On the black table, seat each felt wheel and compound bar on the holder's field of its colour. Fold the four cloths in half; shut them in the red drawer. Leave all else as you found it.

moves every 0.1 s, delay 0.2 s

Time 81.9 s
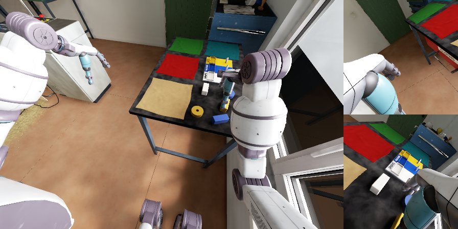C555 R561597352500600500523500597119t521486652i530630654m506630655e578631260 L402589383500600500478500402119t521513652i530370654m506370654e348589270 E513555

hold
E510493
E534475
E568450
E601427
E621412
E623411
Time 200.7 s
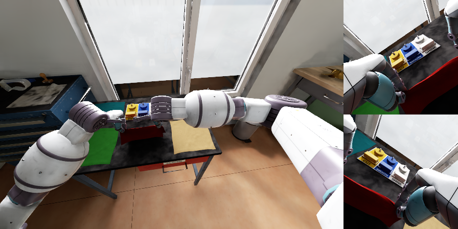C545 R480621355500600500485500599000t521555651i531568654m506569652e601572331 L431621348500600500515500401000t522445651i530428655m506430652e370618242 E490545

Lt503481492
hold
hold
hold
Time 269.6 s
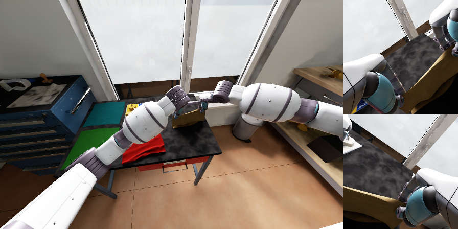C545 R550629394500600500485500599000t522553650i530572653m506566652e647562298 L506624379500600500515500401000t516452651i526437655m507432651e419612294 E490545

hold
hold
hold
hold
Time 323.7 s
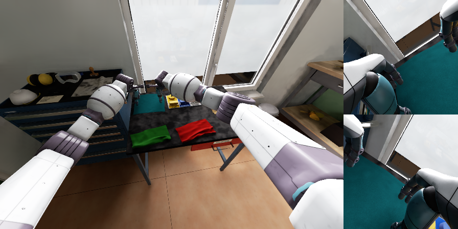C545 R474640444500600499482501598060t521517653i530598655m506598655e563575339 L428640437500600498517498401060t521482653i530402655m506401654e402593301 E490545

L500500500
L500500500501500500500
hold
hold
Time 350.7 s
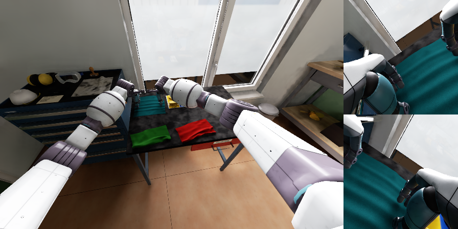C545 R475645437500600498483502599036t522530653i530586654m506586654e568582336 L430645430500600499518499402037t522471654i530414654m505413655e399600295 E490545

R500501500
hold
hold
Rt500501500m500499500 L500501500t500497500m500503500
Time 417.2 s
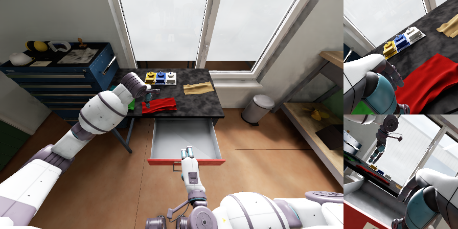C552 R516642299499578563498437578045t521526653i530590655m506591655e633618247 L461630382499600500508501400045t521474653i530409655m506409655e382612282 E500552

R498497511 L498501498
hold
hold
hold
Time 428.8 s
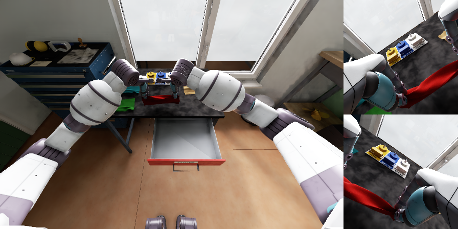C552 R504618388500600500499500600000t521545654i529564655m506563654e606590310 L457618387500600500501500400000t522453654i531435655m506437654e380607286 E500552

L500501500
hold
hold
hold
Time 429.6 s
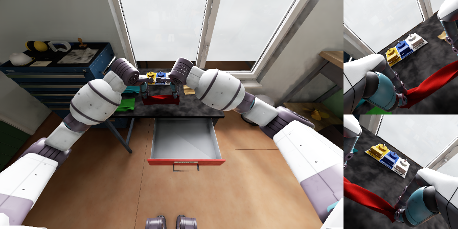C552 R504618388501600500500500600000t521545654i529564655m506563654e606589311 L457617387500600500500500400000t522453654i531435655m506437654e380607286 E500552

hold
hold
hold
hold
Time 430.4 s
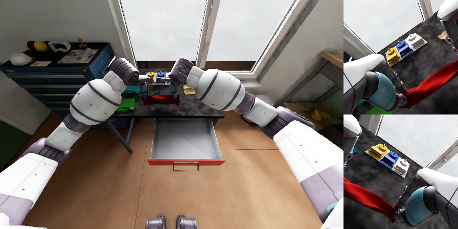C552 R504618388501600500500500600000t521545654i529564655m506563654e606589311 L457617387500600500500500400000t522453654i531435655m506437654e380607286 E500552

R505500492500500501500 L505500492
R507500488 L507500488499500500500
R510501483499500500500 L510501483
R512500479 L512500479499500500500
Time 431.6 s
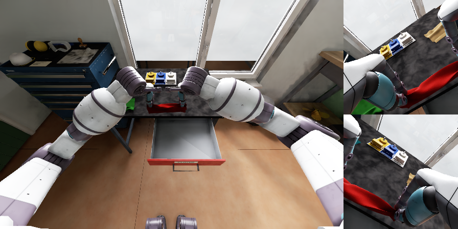C552 R515618369500600497500503600000t521545654i529564655m506563654e620590301 L468618368501600497500497400000t522453654i531435655m506437654e382612283 E500552

R514506480497499500500 L514506479497500500500e505505499
R514507480497500500500 L514507480497500500500
R514508482497500500500e516496486 L514508482497500500500
R514510482496500500500 L514509482497500500500
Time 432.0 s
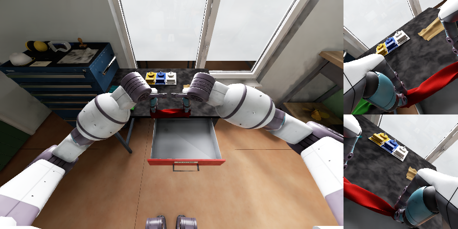C552 R520620360500600495500505600000t521545654i529564655m506563654e626590295 L474619359500600494500494400000t522453654i531435655m506437654e385614282 E500552

R515510482496500500500 L514509482497500500500
R514510481497500500500 L515511481496500500500
R514510482497500500500 L515511481496501500500
R514511482496500500500 L514510482497500501500
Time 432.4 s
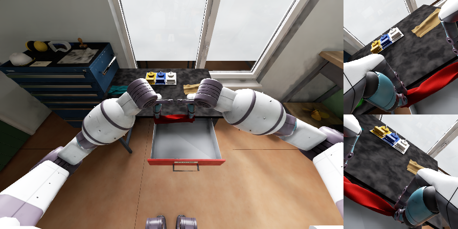C552 R526624352499600490500510600000t521545654i529564655m506563654e633590288 L479623352500600491501491400000t522453654i531435655m506437654e388617281 E500552

R514511482496500500500 L513510482497500501500
R513511482497500500500 L513511482497500500500
R511511481497500500500 L511511480497500500500
R509511479497500500500 L509512479497500500500
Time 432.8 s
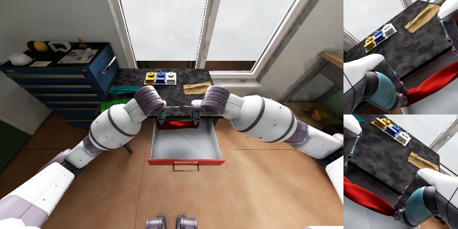C552 R532628344499599486500514599000t521545654i529564655m506563654e639589281 L485627344500599486500486401000t522453654i531435655m506437654e392621280 E500552

R507512478e511497486 L507512478
R505512478 L505512478498500500500e498506490
R503512478499500500500 L504512478
R502513477 L502512478
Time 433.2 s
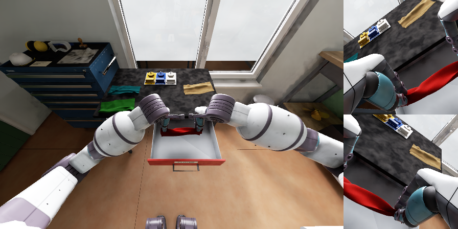C552 R536633336499598482500517598000t521545654i529564655m506563654e643588275 L489632336500599483500483401000t522453654i531435655m506437654e394625276 E500552

R502513477498500500500 L501513477499500500500
R502513477 L501512477498500500500
R501512478 L502512477
R501513478499500500500 L501513478
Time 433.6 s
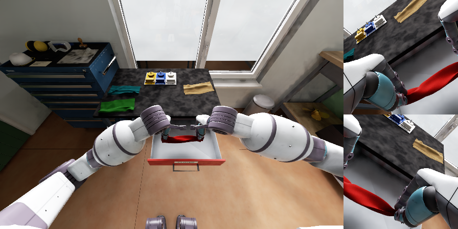C552 R537638326499598481500519598000t521545654i529564655m506563654e646589269 L490637326500598482500482402000t522453654i531435655m506437654e393627271 E500552

R501510481 L500511481
R500508485 L501508484499500500500
R500506490499500500500 L501505490
R500504494 L501504494
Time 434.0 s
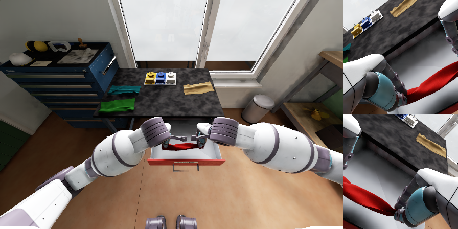C552 R538643317499598480500520598000t521545654i529564655m506563654e648590264 L491642317500598480500480402000t522453654i531435655m506437654e392630264 E500552

hold
R500500499
hold
hold
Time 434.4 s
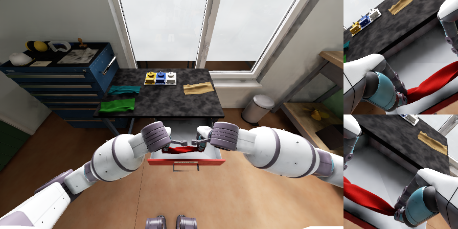C552 R538645314499598479500521598000t521545654i529564655m506563654e649591262 L491644314500598480500480402000t522453654i531435655m506437654e392631262 E500552

hold
hold
hold
hold
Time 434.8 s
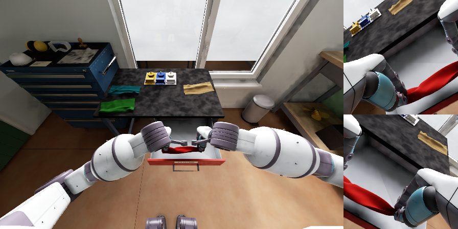C552 R538645314499598479500521598000t521545654i529564655m506563654e649591262 L491644314500598479500479402000t522453654i531435655m506437654e392631262 E500552

R500502500e501498502 L500502499
R500504499 L500504499e496498500
R500507499 L500507498
R500510499 L500509499
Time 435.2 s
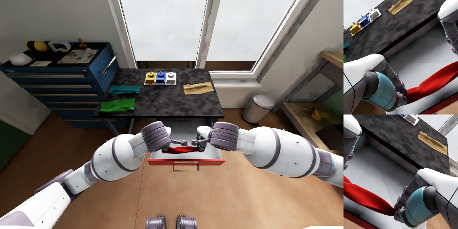C552 R538645314499598479500521598000t521545654i529564655m506563654e649590262 L491644314500598480500480402000t522453654i531435655m506437654e392631262 E500552

R500513502503500500500 L500513502502500500500
R500513507505500500500 L499513508505500500500
R500511512506500500500 L499511512507500500500
R500508514507500500500 L500508514507500500500
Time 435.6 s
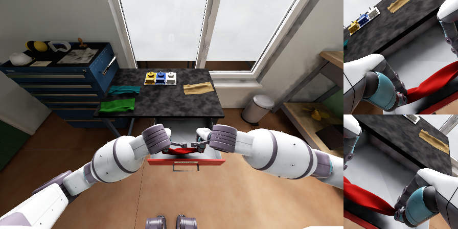C552 R538649314499598481500519598000t521545654i529564655m506563654e649591261 L491648314500598480500480402000t522453654i531435655m506437654e390630261 E500552

R500505515508500500500 L500506515507500500500
R500504515508500500500 L500505515508500499500
R500504515508500500500 L500504515508500499500
R500504515508500500500 L500504515508500500500
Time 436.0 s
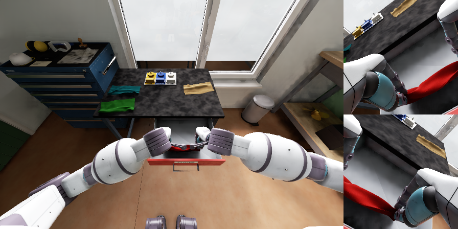C552 R538652320499599490500510599000t521545654i529564655m506563654e648593260 L491651320500599490500490401000t522453654i531435655m506437654e388630260 E500552

R501505515507500500500 L500504516507500500500e496497502
R500505516507500500500e499502501 L500505516507500500500
R500506516507500500500 L500506516507500500500
R500505516508500500500 L500506515507500499500
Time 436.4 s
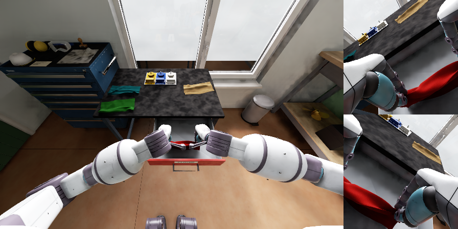C552 R538654327499600500499500600000t521545654i529564655m506563654e647595259 L491653327500600500500500400000t522453654i531435655m506437654e387629259 E500552

R500506515507500500500 L500506515508500499500
R500507515507500500500 L500507515508500500500
R500508515507500500500 L500508515507500500500
R500508515508500500500 L500508515507500500500
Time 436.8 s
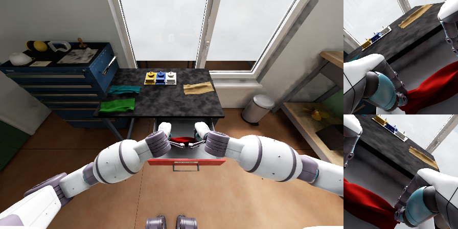C552 R538656334500600510500490600000t521545654i529564655m506563654e646596259 L491655334500600510500510400000t522453654i531436655m506437654e386629259 E500552

R500508515507500500500 L500509515507500500500e497499499
R500509515507500500500 L500509514507500499500
R501510515506500500500e497505500 L500510515507500499500
R500511513506500501500e496505500 L500511514506500500500
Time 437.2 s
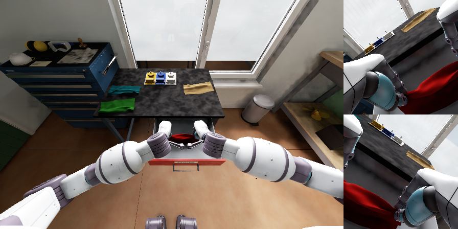C552 R537659341500598520499480598000t521545654i529564655m506563654e645599258 L491659340500598519500519402000t522453654i531436655m506437654e386629258 E500552

R500511513507500501500e496506499 L500511514506500500500
R500511513507500500500e494508497 L500511514507500500500
R500512514506500500500e494508498 L500512513507500499500
R500511514506500500500e494508499 L500511513506500499500
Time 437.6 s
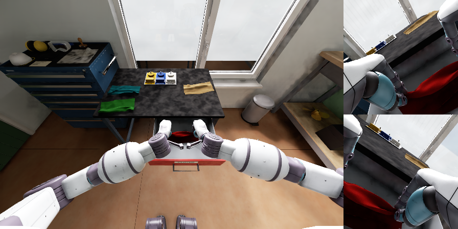C552 R537663347499596528500472596000t521545654i529564655m506563654e643601258 L491662347500596528500528404000t522453654i531436655m506437654e386629257 E500552

R500512513506500500500e494509499 L500512513506500500500
R500512513507500500500e494509498 L500512513506500500500
R501510512506500500500 L500510511506500500500
R500508509504500500500 L500508509504500500500
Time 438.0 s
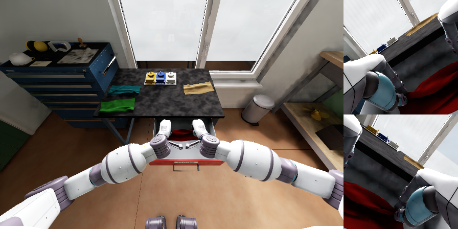C552 R537668353499593536499464593000t521545654i529564655m506563654e641605258 L491667353500593536500536407000t522453654i531436655m506437654e387630256 E500552

R500505506503500500500 L500505506503500500500
R500503504 L500503504
hold
hold
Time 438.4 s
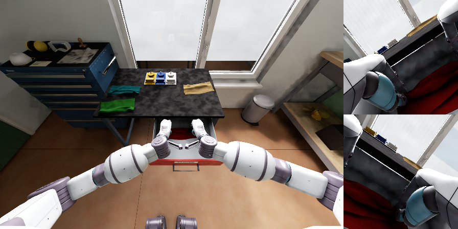C552 R537671357499591542500458591000t521545654i529564655m506563654e639607258 L491670357500591542500542409000t522453654i531436655m506437654e388631256 E500552

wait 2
R500501500
hold
R500502500t501513496i500493498m500498499
Rt501501498i500504500m500508500
R500501500t500489499i500517500m500517500
Rt500484500m500522501
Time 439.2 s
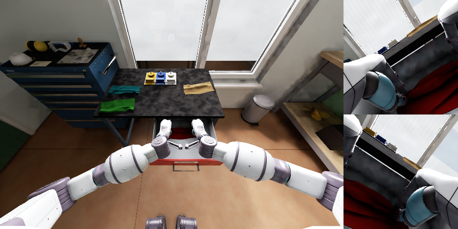C552 R538672358499591542499458591000t521546654i530565655m506564655e639608258 L491671357500591542500542409000t522453654i531436655m506437654e388631256 E500552

Rt500482500i500514498m500516500
Rt500483501i500510500
Rt500482501m500507500
Rt500482502i500504501m500509501
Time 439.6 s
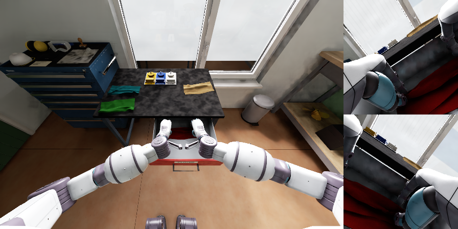C552 R538672357499591542500458591021t521539651i530581654m506580654e639608257 L491671357500591542500542409000t522453654i531436655m506437654e388631256 E500552

Rt500482502m500510501
R500501502t500482503m500511501
R500500502t500481503m500511501
R500500502t500481504m500512502
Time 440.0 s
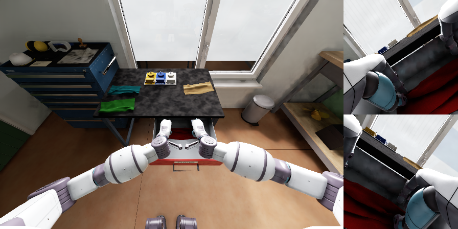C552 R538672357499591542500458591028t522535650i530586655m506581653e639608257 L491671358500591542500542409000t522453654i531436655m506437654e388631256 E500552

R500500501t500481504m500513502
R500501501t500482503m500513502
R500502500m500511501
R501502499
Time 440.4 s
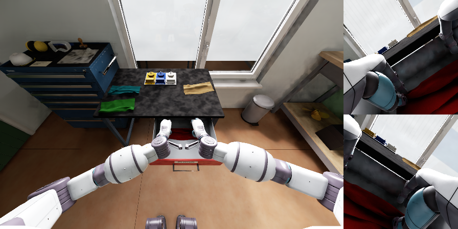C552 R537670357499591543500457591037t522529653i530586655m506586655e639608257 L491671358500591542500542409000t522453654i531436655m506437654e388631256 E500552

R501502498
R500502498t500488501m500504500
R500502497500500500500t500490501m500502500
R500502497t500492501m500499500
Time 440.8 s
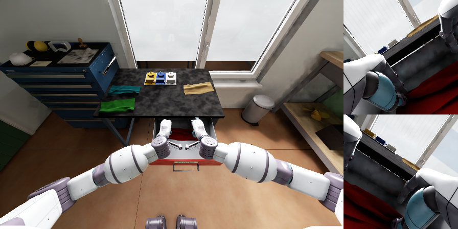C552 R538670356499591542500458591045t522524654i530586655m506593655e639607257 L491671357500591542500542409000t522453654i531436655m506437654e388631256 E500552

R500503496t500495501m500495500
R501503496t500497500m500493499
R501504496t500498500m500494499
R501503496t500499500
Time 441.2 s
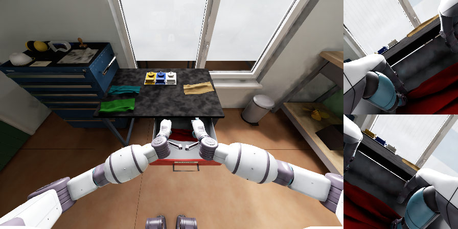C552 R537669355499591542500458591046t521523655i530586655m506591655e640607256 L491671357500591542500542409000t522453654i531436655m506437654e388631256 E500552

R500503496t499500500m500498500
Rt499500500
R500502498t499500499
Rt499500499
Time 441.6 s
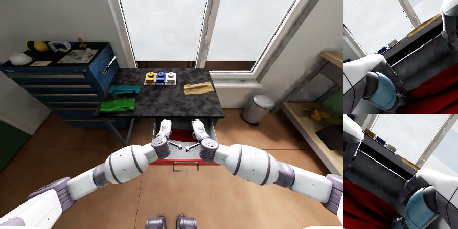C552 R537670353499591542500458591040t522526654i530586655m506587654e640607255 L491671357500591542500542409000t522453654i531436655m506437654e388631256 E500552

hold
Rt499500500
Rt500501500
Rt500503500i500495500m500496500
R500500500499500500500t500506500i500494500m500495500
R500500500498500500500t500509500i500494500m500495500
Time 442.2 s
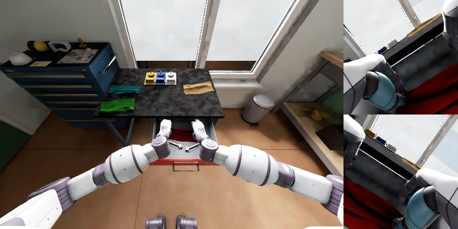C552 R538670353499591542500458591038t521528653i530586655m506586654e640607255 L491671357500591542500542409000t522453654i531436655m506437654e388631256 E500552

R500500500497500500500t500510500i500494500m500495500
R500501499495500500500t500504500m500495500
R500500499493500500500t500504500m500496500
R500500499492500499500t500502499i500496499m500499499
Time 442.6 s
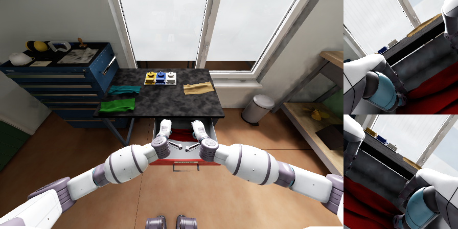C552 R538670352499592540500460592024t521536653i530579655m506580655e640607255 L491671357500591542500542409000t522453654i531436655m506437654e388631256 E500552

R500500500492500499500t500501500i500499500m500499500
R500500500492500500500t500501500
R500500499492500500500t500501500i500499500
R500500499492500500500t500505499i500495499m500498500
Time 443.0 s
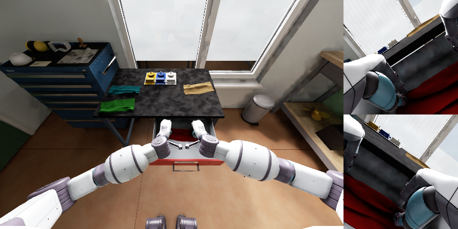C552 R538670352500595531500469595016t521540653i530575654m506577654e640606258 L491671357500591542500542409000t522453654i531436655m506437654e388631256 E500552

R500501500492500500500i500496499m500498499
R500501501492500500500t500502499e500493511
R500502500492500500500
R500501501492500500500t500498500i500501500
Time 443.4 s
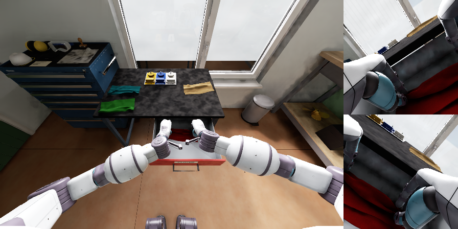C552 R538671351500598520500480598011t521543652i530572654m506575654e640604261 L491671357500591542500542409000t522453654i531436655m506437654e388631256 E500552

R500502500492500500500t500498501m500501501
R500501502493500500500
R500502501494500500500
R500501501496500500500
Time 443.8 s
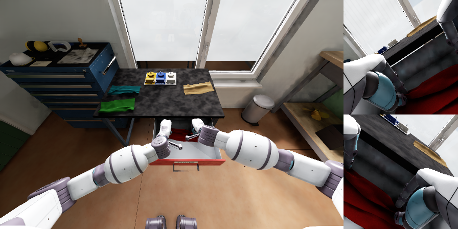C552 R538672351500600509500491600011t521542652i530572654m506575654e640602265 L491671357500591542500542409000t522453654i531436655m506437654e388631256 E500552

R500501500497500500500
hold
Rt500499500
hold
